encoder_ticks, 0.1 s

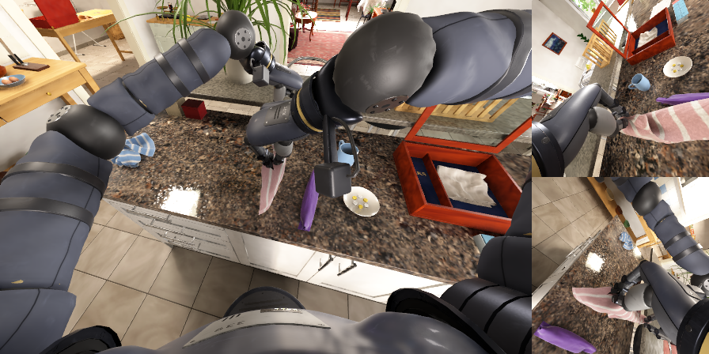R joints 119 42 -86 136 89 -65 27, 368 -43 295, 30 -12 -95, 36 93 0, 0, tips 15 37 125, 25 49 125, 7 50 127, -10 43 56, -22 42 51. L joints 91 10 -72 75 92 -65 -18, 571 -115 268, 13 -9 -99, -17 98 -11, 0, tips 14 -35 125, 23 -47 125, 7 -49 126, -10 -43 56, -22 -42 51. Torso joints 752. Base. Head -6 52. Camera 125 -8 547, 62 -6 -78, -10 -100 0
3405,2528,1073,3595,3065,1304,2352,0,15,37,125,25,49,125,7,50,127,-10,43,56,-22,42,51,3085,2167,1230,2907,3099,1314,1846,0,14,-35,125,23,-47,125,7,-49,126,-10,-43,56,-22,-42,51,752,0,0,2048,1983,2636

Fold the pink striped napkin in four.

3391,2514,1062,3596,3036,1310,2368,0,16,52,121,22,42,123,6,42,123,-10,44,56,-21,41,52,3073,2176,1229,2912,3096,1319,1838,0,16,-52,119,22,-42,123,5,-40,122,-10,-43,56,-21,-41,52,752,0,0,2048,1984,2636
